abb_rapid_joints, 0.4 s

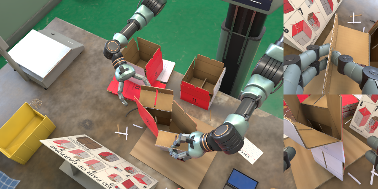R joints 5 27 86 92 -66 19, 544 -216 202, 43 82 -38, 85 -51 -12, 104, tips 0 -61 146, 12 60 147, -12 60 147. L joints 39 -6 61 36 -81 29, 673 37 221, 26 -65 -72, -91 -42 5, 0, tips 0 7 144, 12 -6 146, -12 -5 146. Torso joints 893. Base. Camera 943 203 1151, -37 -36 -85, -55 83 -12
T_ROB_R: MoveAbsJ [4.8,27.0,86.2,91.9,-66.4,19.0], vmax, fine, tool0;
T_ROB_R: g_MoveTo 104.3;
T_ROB_R: Set_thumb [0.0,-61.4,145.8];
T_ROB_R: Set_index [11.5,60.1,146.9];
T_ROB_R: Set_middle [-11.5,59.9,146.6];
T_ROB_L: MoveAbsJ [38.8,-5.5,61.5,35.6,-80.9,29.2], vmax, fine, tool0;
T_ROB_L: g_MoveTo 0.0;
T_ROB_L: Set_thumb [0.0,6.7,144.3];
T_ROB_L: Set_index [11.5,-5.6,146.0];
T_ROB_L: Set_middle [-11.5,-5.5,146.0];
Set_torso [893.5];
Set_base [0.0,0.0,0.0];

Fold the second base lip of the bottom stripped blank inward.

T_ROB_R: MoveAbsJ [3.1,21.5,90.2,86.1,-64.7,21.9], vmax, fine, tool0;
T_ROB_R: g_MoveTo 104.5;
T_ROB_R: Set_thumb [0.0,-61.5,145.6];
T_ROB_R: Set_index [11.5,60.4,146.8];
T_ROB_R: Set_middle [-11.5,59.7,146.4];
T_ROB_L: MoveAbsJ [38.8,-5.6,61.4,35.6,-80.8,29.3], vmax, fine, tool0;
T_ROB_L: Set_thumb [0.0,-19.5,128.1];
T_ROB_L: Set_index [11.5,24.2,125.2];
T_ROB_L: Set_middle [-11.5,17.8,132.6];
